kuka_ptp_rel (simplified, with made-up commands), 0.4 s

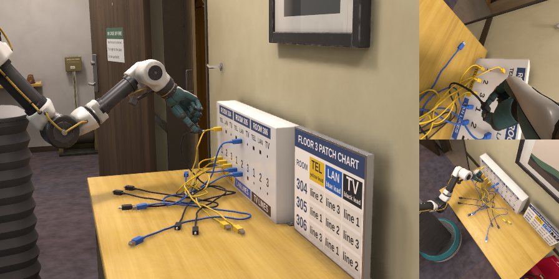R joints 31 1 94 -1 -82 -60, 600 -285 192, 32 -56 -76, 72 67 -19, 3, tips 14 35 123, 16 59 125, 7 45 62, -10 43 56, -22 42 51. Torso joints 444. Base. Camera -211 -1814 496, 48 86 -19, 87 -49 -2

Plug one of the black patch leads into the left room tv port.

PTP_REL {A1 1.28, A2 8.09, A3 -1.48, A4 21.59, A5 1.42, A6 -9.51}
GRIP(0.0)
SET_thumb({thumb_x 0.5, thumb_y 5.4, thumb_z -2.0})
SET_index({index_x 0.8, index_y -5.1, index_z -2.3})
